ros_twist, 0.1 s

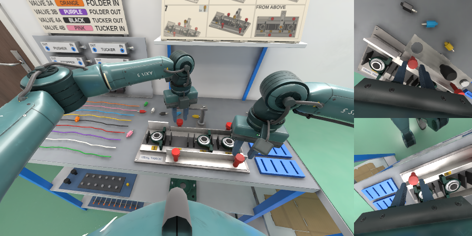R 328 -199 82, 0 0 -100, 26 96 0, 34. L 489 -12 81, 1 0 -100, 29 -96 0, 32. Base. Head 0 41. Camera 114 0 409, 75 0 -66, 0 -100 0

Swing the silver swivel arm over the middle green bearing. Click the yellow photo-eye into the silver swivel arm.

right_twist: {linear: {x: 0.109, y: -0.145, z: 0.019}, angular: {x: 0.00, y: -0.01, z: 0.65}}
right_gripper: {position: 0.034}
left_twist: {linear: {x: 0.013, y: -0.005, z: 0.083}, angular: {x: 0.04, y: -0.16, z: -0.61}}
left_gripper: {position: 0.032}
cmd_vel: {linear: {x: 0.000, y: 0.000}, angular: {z: 0.00}}
head: {pan: 0.00, tilt: 0.00}
